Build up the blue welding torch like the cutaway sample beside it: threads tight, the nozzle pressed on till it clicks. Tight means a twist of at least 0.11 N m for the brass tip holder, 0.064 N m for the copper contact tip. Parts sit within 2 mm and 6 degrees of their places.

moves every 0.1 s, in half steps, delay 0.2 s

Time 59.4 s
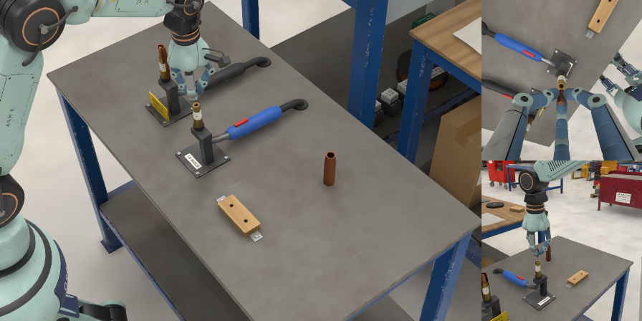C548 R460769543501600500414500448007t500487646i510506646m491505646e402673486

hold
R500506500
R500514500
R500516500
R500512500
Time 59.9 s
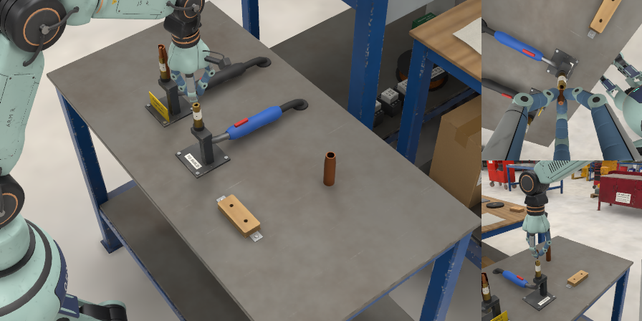C548 R460771543500600500415501447007t500487646i510506646m491505646e402673486

R500510500
R500512500
Rm508494495
Rt500508496i492494495m509493494
Rt500509496i490493494m510492494
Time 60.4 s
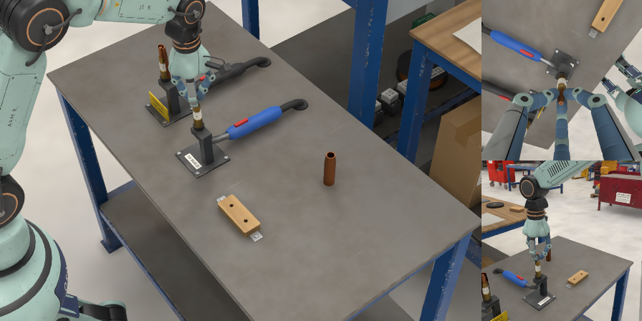C548 R460775543500600500415501447007t500487646i510506646m491505646e403673487

Rt500510495i489493493m511492493
R500502500498508502500t500511495i488492493m512492492
R500502500500546502500
R500502500500586500500
R500502500500606500500
R500502502500608502500
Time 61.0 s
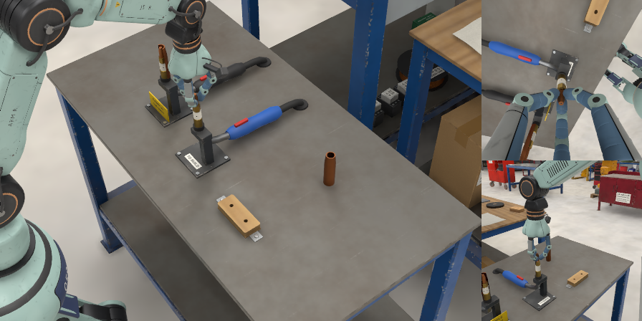C548 R460775543500600500405500469007t500487646i510505646m491505646e403674488

R502502500500610502500
R502502500500612500500
R502502500500610500500
R502502500502610500500
R502500500502610502500
